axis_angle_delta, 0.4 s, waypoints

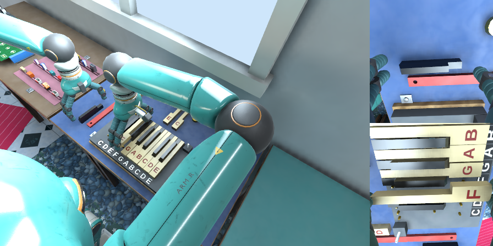R 399 36 77, -2 0 -100, -100 -3 2, 126, tips 0 -83 140, 12 81 142, -12 80 142. L 380 247 47, -1 1 -100, 99 -11 -1, 114, tips 0 66 146, 12 -65 146, -12 -65 146. Base. Camera 188 -275 619, 50 29 -82, 59 -81 7

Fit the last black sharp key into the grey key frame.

right position: -0.2 0.2 -0.8; rotation: 0.05 -1.00 0.01 0.5; thumb: 0.0 1.5 0.6; index: 0.0 -1.1 0.4; middle: 0.0 -1.3 0.5
left position: -0.1 0.0 -2.2; gripper: 11.2; thumb: 0.0 -0.2 0.0; index: 0.0 0.3 0.0; middle: 0.0 0.2 0.0
